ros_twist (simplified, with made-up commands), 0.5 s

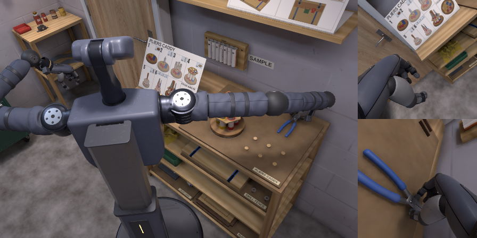R 265 -783 28, 18 -20 -96, 74 67 0, 13, tips 15 26 124, 15 64 126, 6 44 74, -10 40 66, -21 39 60. L 427 297 253, 0 0 -100, -60 80 0, 20, tips 15 -22 125, 15 -72 125, 6 -44 74, -10 -40 66, -21 -39 59. Base. Camera -648 -220 1004, 71 1 -70, -7 -99 -9

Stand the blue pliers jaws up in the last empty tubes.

right_twist: {linear: {x: -0.001, y: -0.001, z: 0.000}, angular: {x: 0.00, y: 0.00, z: 0.00}}
right_gripper: {position: 0.000}
right_thumb: {thumb_x: 0.002, thumb_y: 0.022, thumb_z: -0.003}
right_index: {index_x: 0.004, index_y: -0.017, index_z: -0.006}
right_middle: {middle_x: 0.000, middle_y: 0.000, middle_z: -0.006}
right_ring: {ring_x: 0.001, ring_y: 0.000, ring_z: -0.006}
right_little: {little_x: -0.001, little_y: 0.001, little_z: -0.004}
left_twist: {linear: {x: 0.000, y: 0.000, z: 0.000}, angular: {x: 0.00, y: 0.00, z: 0.00}}
left_gripper: {position: 0.020}
left_thumb: {thumb_x: 0.000, thumb_y: 0.000, thumb_z: 0.000}
left_index: {index_x: 0.000, index_y: 0.000, index_z: 0.000}
left_middle: {middle_x: 0.000, middle_y: 0.000, middle_z: 0.000}
left_ring: {ring_x: 0.000, ring_y: 0.000, ring_z: 0.000}
left_little: {little_x: 0.000, little_y: 0.000, little_z: 0.000}
cmd_vel: {linear: {x: 0.000, y: 0.000}, angular: {z: 0.000}}
